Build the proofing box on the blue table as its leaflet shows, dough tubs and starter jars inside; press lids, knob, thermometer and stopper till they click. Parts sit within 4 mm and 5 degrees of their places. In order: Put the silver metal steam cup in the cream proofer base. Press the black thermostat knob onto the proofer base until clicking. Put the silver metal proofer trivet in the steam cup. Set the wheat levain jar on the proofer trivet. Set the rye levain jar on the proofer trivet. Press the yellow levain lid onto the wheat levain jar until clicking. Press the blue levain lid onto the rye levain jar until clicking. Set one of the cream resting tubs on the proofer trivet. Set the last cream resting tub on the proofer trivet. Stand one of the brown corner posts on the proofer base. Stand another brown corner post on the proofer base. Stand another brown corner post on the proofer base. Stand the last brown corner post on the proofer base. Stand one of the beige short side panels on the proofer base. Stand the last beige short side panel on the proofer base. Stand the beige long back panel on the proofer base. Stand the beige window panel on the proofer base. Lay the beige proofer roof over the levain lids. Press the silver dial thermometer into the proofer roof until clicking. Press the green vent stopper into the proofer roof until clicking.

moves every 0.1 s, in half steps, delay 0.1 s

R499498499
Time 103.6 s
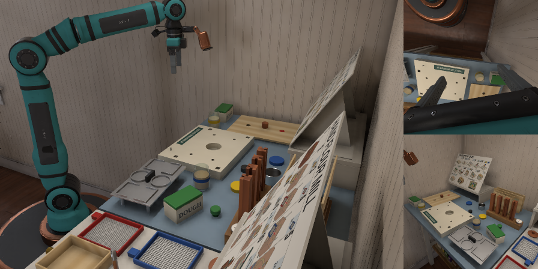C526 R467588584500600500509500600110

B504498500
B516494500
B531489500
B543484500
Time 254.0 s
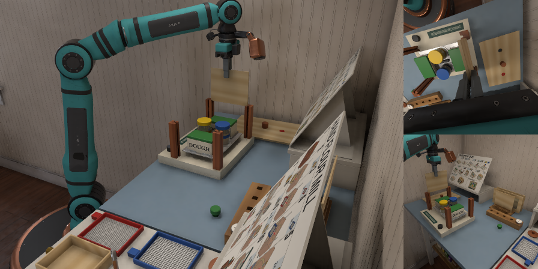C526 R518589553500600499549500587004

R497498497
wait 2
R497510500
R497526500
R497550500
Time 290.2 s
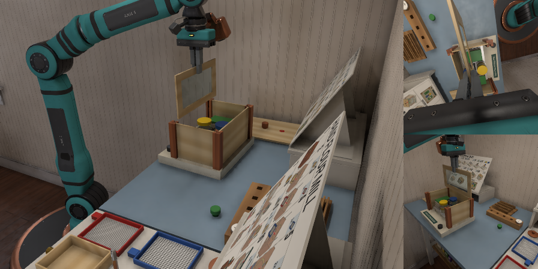C526 R490570506501600498412502548004

R471506642
R480534607504500502500
R488560570
R494574538
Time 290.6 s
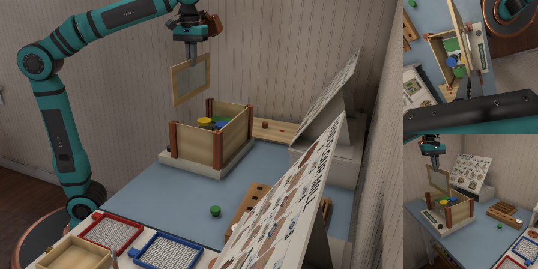C526 R485572529501600499412501548004

R498566518
R498542507500500500500
R499520501
hold
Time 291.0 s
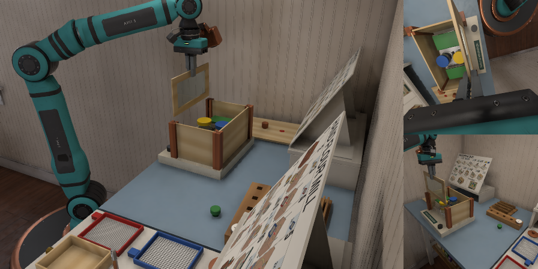C526 R485583534500600500412500548004

hold
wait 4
R497500497
hold
hold
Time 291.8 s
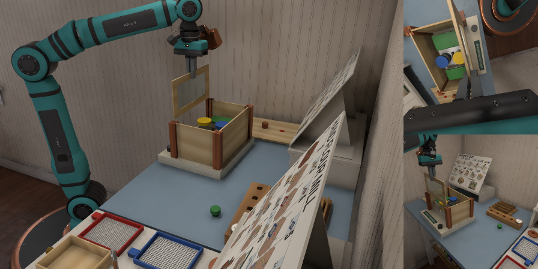C526 R485584534500600500412500548004

hold
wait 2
R500502500
R500506500
R500510500
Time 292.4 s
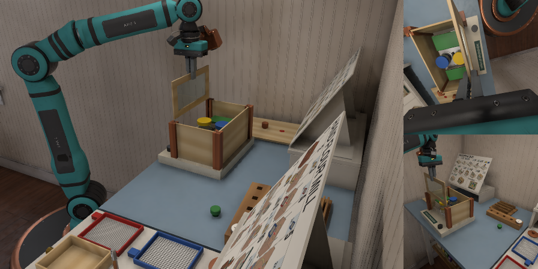C526 R485584534500600500412500548004

R497510500
R497512500
R497510500
hold
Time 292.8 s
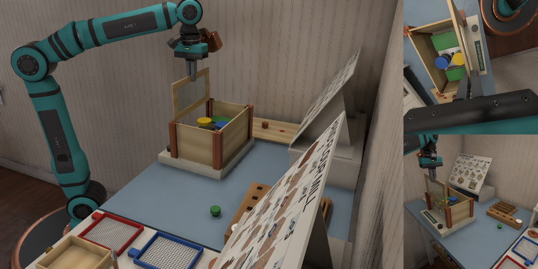C526 R485586534500600500412500548004

R497502500
hold
hold
R497500500
R497512500
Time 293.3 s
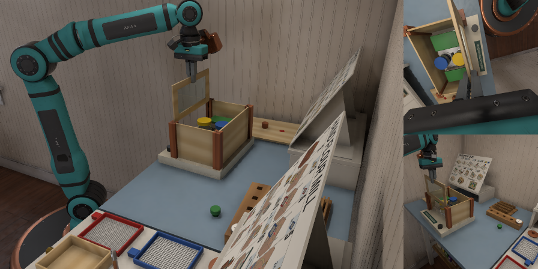C526 R485587534500600500412500548004

R497526500
R500550500
R500568500
R497582500
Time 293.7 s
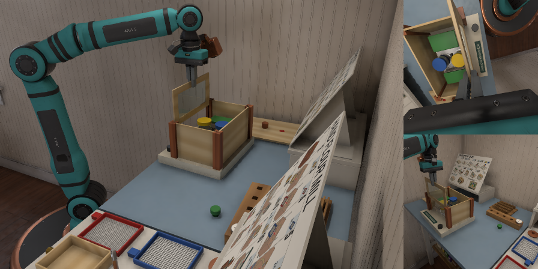C526 R485593534500600500412500548004

R497588500
R497588500
R497586500
R497576500
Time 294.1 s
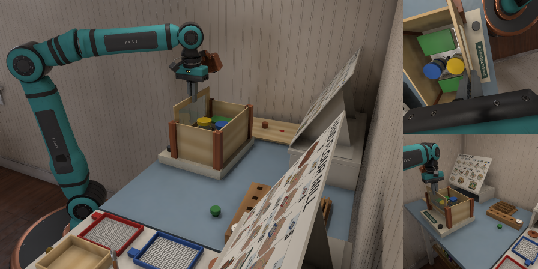C526 R485607534500600500412500548004

R497564500
R497548500
R497532500
R497518500
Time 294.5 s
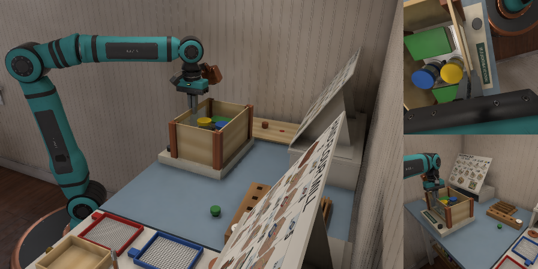C526 R485618534500600500412500548004

hold
hold
hold
R500498500500500500512
hold
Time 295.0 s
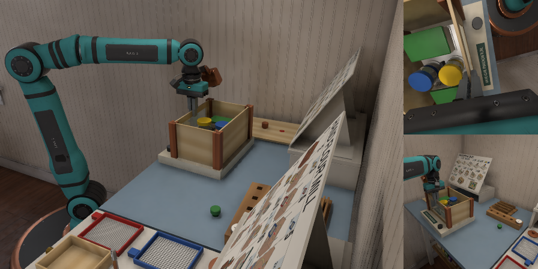C526 R485620534500600500412500548004

hold
R497498500
R497494500
R497478500
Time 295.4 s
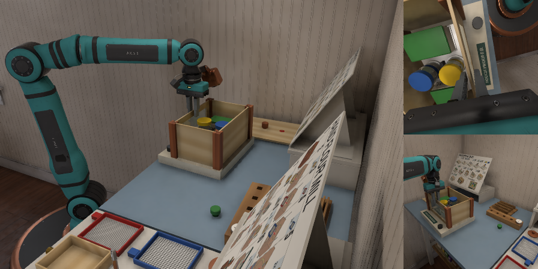C526 R485620534500600500412500548016

R497458500
R501432501
R511416506
R540430520500506500500
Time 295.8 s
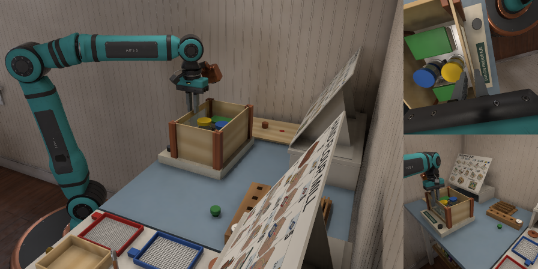C526 R485614534500600500412500548016

R573458536500514500504
R602484551500536500500
R620500559500560500509
R621504563500578500500
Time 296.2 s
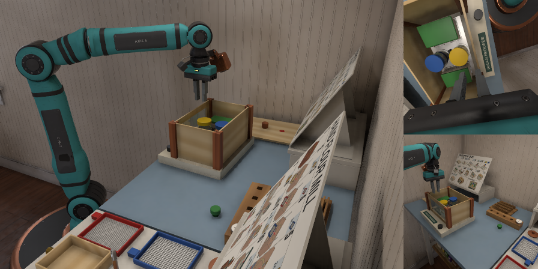C526 R495606539500600500416500555020

R617508561500588500508
R610510559501594499500
R606512558500596497507
R602514556500596497500
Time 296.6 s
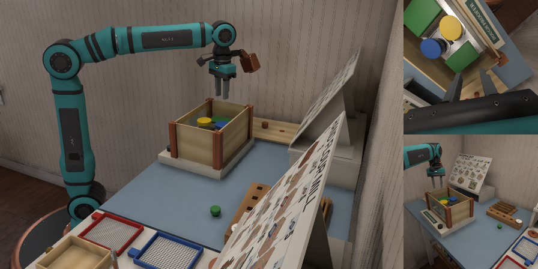C526 R514607549499600500450500587037

R599516556500596500500
R598520555500598500500
R596526556500598500500
R596532556500596497500
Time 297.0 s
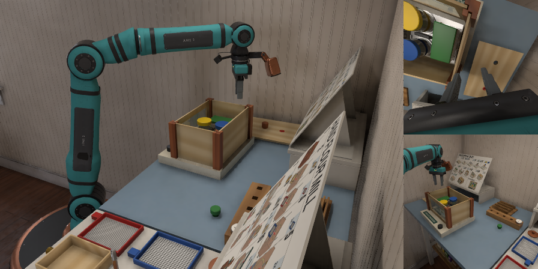C526 R531610558499600500503500600044

R598542555500596497500
R598556555501592499500
R596574553500588500500
R581594545500578500500
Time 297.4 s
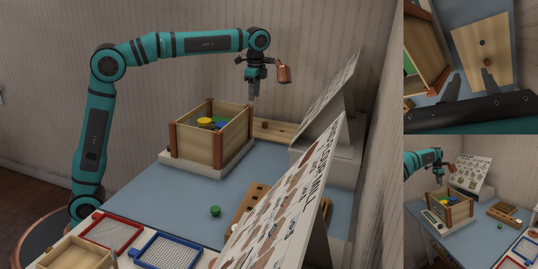C526 R548616567500600500555500584044

R561604534500566500500
R534596520501546499500
R517576509501526499500
R506546503
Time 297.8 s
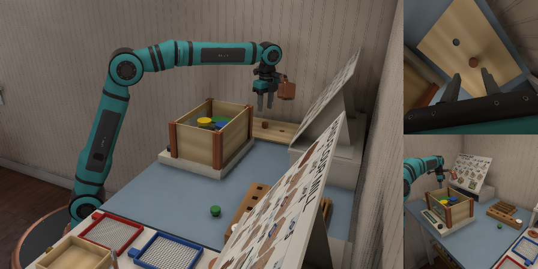C526 R559633574500600500583501556044

R500522500500504500500
hold
hold
hold
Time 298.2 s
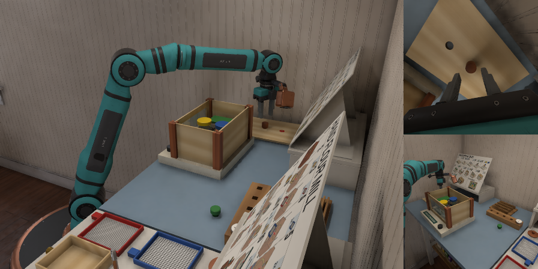C526 R560639574500600500586500552044

hold
hold
R497496497
R497494497
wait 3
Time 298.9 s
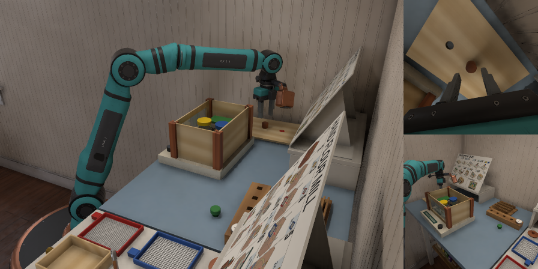C526 R560638574500600500586500552044

R499514499
R499532499
R499554499
R499562499
R499556499
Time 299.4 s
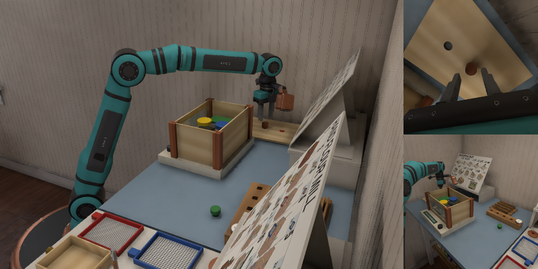C526 R560643574500600500586500552044

R499542499
R499522499
hold
hold
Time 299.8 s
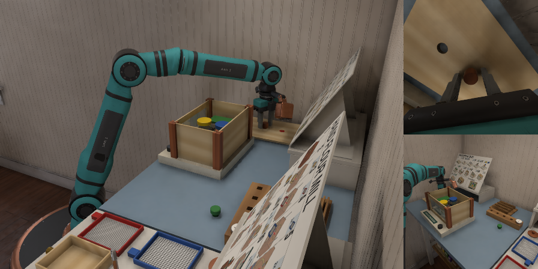C526 R560651574500600500586500552044

R497498497500500500460
R497498497500500500460
R499498499500500500460
R497498500500500500473
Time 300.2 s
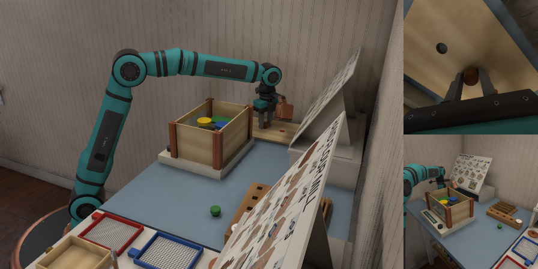C526 R560652574500600500586500552027

R497494500
R497484500
R499470499
R499458499
R497454497
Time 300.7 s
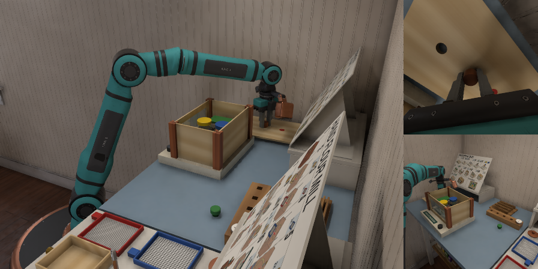C526 R560649574499600500586501552027

R497462497
hold
hold
R497494500
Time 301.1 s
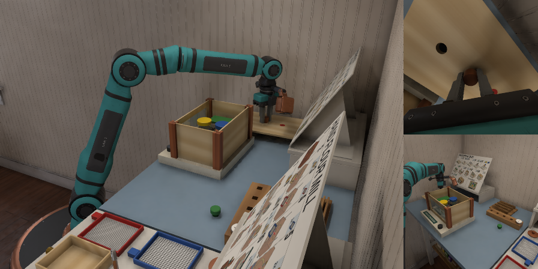C526 R560645574499600500586501552027

hold
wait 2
R497476497
R497456497
R494424497
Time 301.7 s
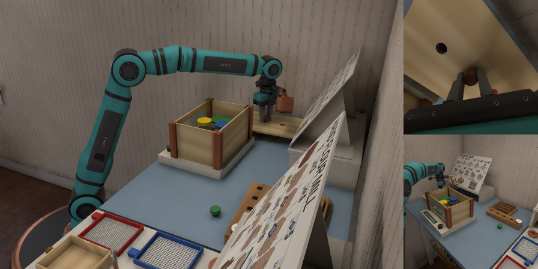C526 R560643574499600500586501552027

R492400497
R485382498
R478374496
R465370494501498499500
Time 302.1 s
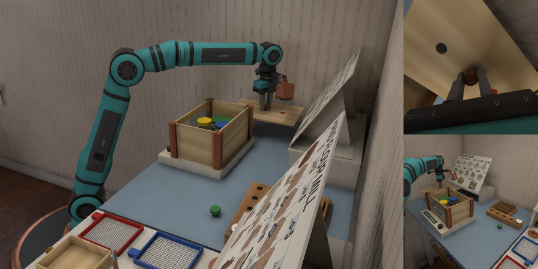C526 R559628574500600500586501552027

R452370489501492499500
R434374484500478500500
R419384479500462500500
R404404468500448500500
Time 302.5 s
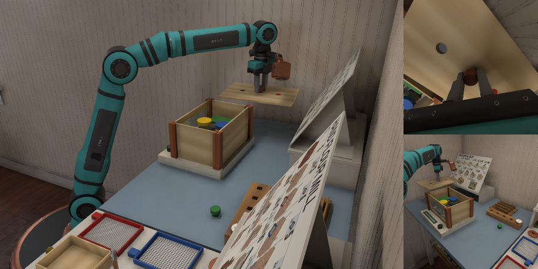C526 R551608572500600500582500558027

R398426455500438500500
R394450437500428500500
R398468420500422500500
R406484405500416500500
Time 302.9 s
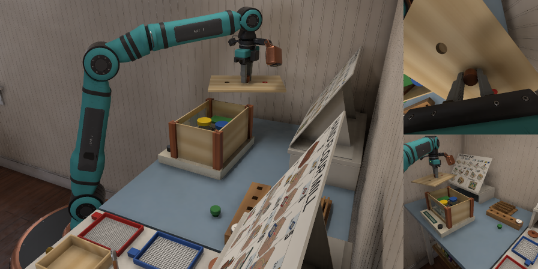C526 R535597565500600500555500583027

R416490392500414500500
R422494387500414500500
R424496383500414500500
R420500381500416500500
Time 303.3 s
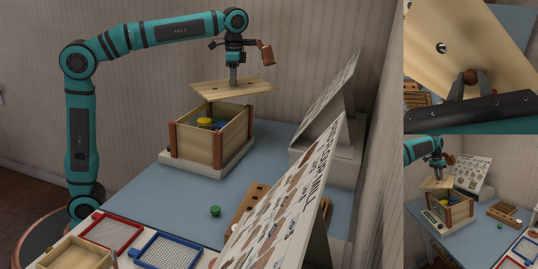C526 R521596548500600500510500600027

R415506382499420499500
R418522394499430499500
R427538410500442500500
R449550441499460501500
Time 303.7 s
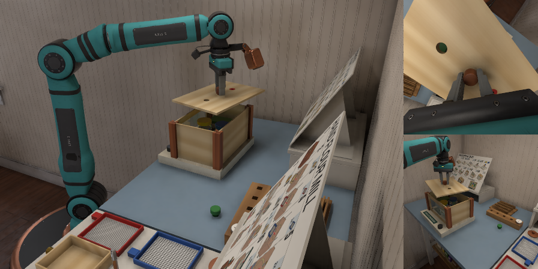C526 R508598529500600500466500594027

R471550467499478501500
R486536488
R494516497500496500500
hold
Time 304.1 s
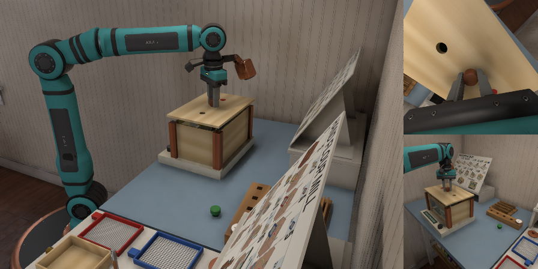C526 R504606524500600500453500588027

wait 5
R499496501
hold
hold
R497498500
R499502501
R499504501499498499500
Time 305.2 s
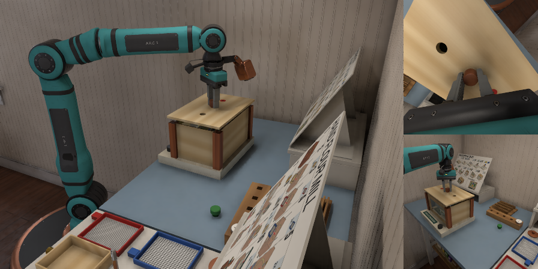C526 R504607524500600500453500588027

R500508500
R499510499
R497510500
R497512500
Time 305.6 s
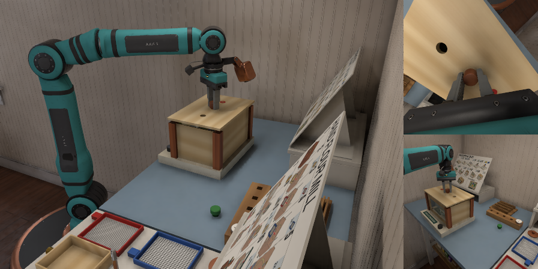C526 R504608524500600499452501588027

R497510500
R497508500
hold
hold
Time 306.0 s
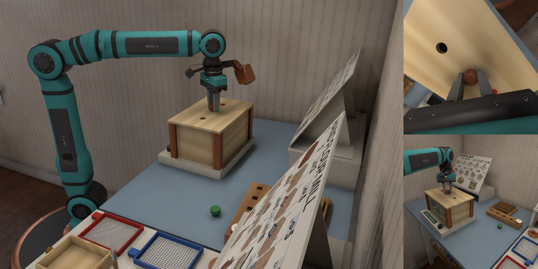C526 R504611524500600500452500588027

R500500500500500500512
hold
hold
hold
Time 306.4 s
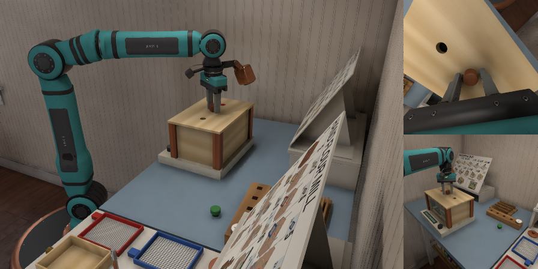C526 R504611524500600500452500588039

R497498500
R497484500
R497464500
R497428494
R498396489500498500500
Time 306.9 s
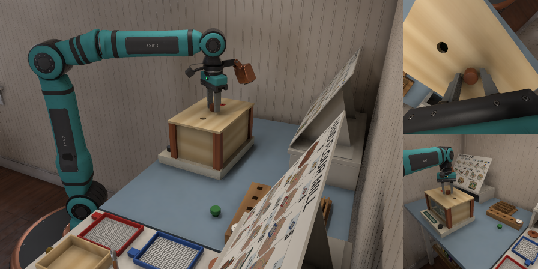C526 R504609524500600500452500588039

R502376460500494500500
R504374427500490500500
R507394386500488500500
R509424355500484500506
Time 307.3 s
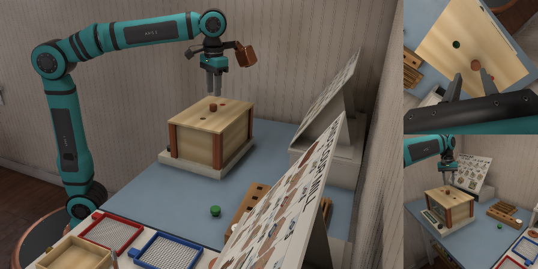C526 R504592519500600500450500586039

R511456333500482500500
R512480322500480500505
R514496318499480501500
R516506318497478500504
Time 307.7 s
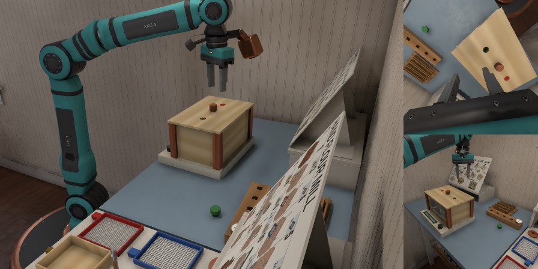C526 R507582494501600501442500581050

R516514318497478500500
R518522320497476500500
R518530320497476500500
R519540324499476501500
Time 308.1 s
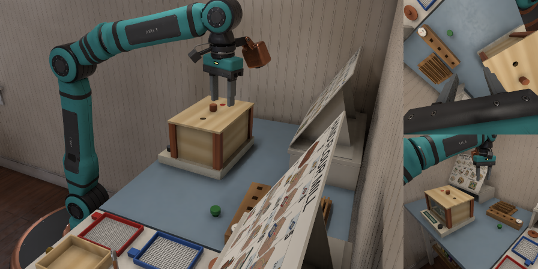C526 R510584465501600501432500573054

R519554327499478501500
R519568332499480501503
R517586342497480500500
R516602354497482500500
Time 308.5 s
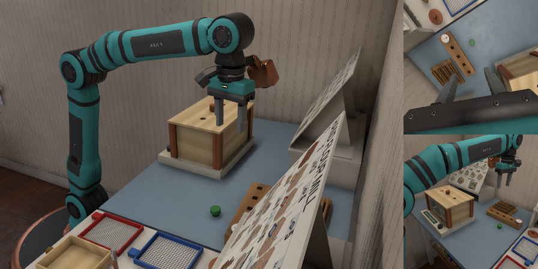C526 R513592437500600501423499564057

R514622375497484500500
R511640396497486500500
R507650424497488500500
R503650449497488500500
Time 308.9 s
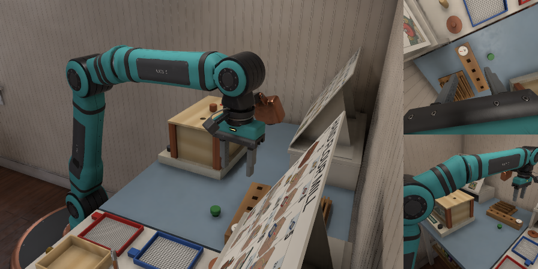C526 R516610415500600501418500557057

R501628472
R501600489
R499562496500498500500
R499532501
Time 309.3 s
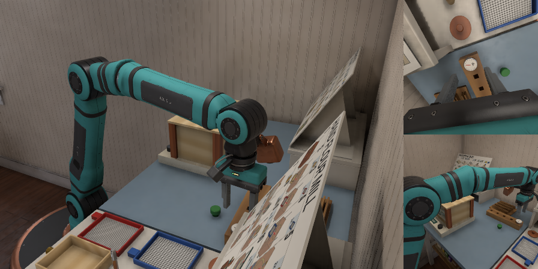C526 R517634408500600500415500552057

hold
hold
hold
hold
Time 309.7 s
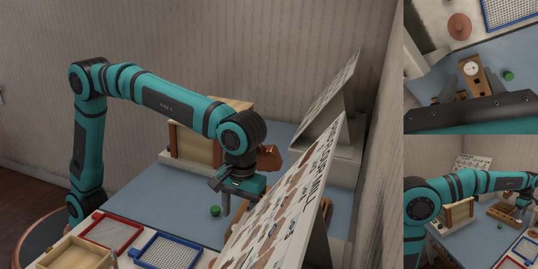C526 R517637408500600500415500552057

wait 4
R498510504
R498524504
R498538504
R499546501
R499542501
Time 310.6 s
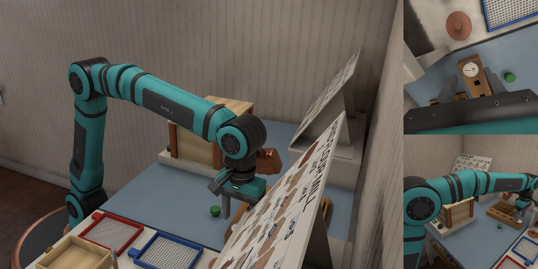C526 R517640408500600500415500552057

R499530501
R497516503
R497506503
hold
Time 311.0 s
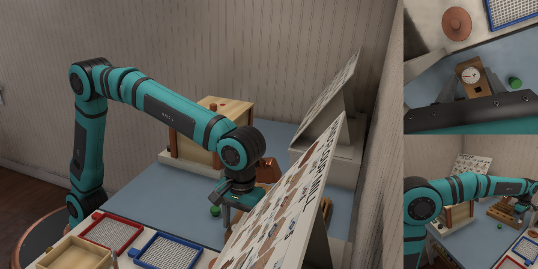C526 R517646408500600500415500552057

R499498501499500499460
R499496501500500500460
R499496501500500500460
R499496501500500500490
